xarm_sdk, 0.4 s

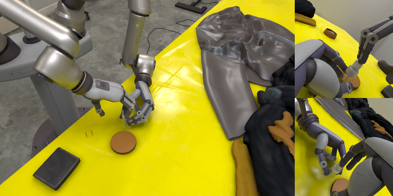R 593 114 102, 1 3 -100, 37 93 3, 57, tips 17 14 137, 26 87 137, 5 89 138, -15 89 133. L 596 155 42, 25 -91 -32, -97 -23 -10, 19, tips 17 -35 136, 24 -72 138, 5 -71 137, -11 -28 70. Camera 1065 -52 684, -58 36 -73, 52 85 0
right.set_servo_cartesian([593.0, 114.0, 102.5, 178.0, 0.0, 158.3])
right.set_gripper_position(460)
right.move_thumb(16.7, 14.2, 136.7)
right.move_index(25.7, 86.8, 136.9)
right.move_middle(5.5, 89.0, 137.9)
right.move_ring(-15.2, 89.3, 133.5)
left.set_servo_cartesian([596.0, 155.2, 42.0, -163.2, -70.2, -92.3])
left.set_gripper_position(157)
left.move_thumb(17.1, -35.3, 136.0)
left.move_index(24.3, -71.8, 137.9)
left.move_middle(5.5, -70.7, 137.3)
left.move_ring(-11.0, -28.0, 70.5)

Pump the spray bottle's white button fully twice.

right.set_servo_cartesian([591.7, 111.4, 93.1, 180.1, 0.0, 158.3])
right.set_gripper_position(474)
right.move_thumb(16.8, 14.3, 136.7)
right.move_index(25.7, 90.8, 138.8)
right.move_middle(5.5, 88.9, 137.9)
right.move_ring(-15.1, 89.4, 133.4)
left.set_servo_cartesian([595.4, 155.1, 40.0, -163.5, -70.1, -92.1])
left.set_gripper_position(36)
left.move_thumb(17.3, -74.2, 116.3)
left.move_index(22.3, -47.6, 128.7)
left.move_middle(5.5, -51.4, 128.2)
left.move_ring(-10.9, -28.2, 70.2)
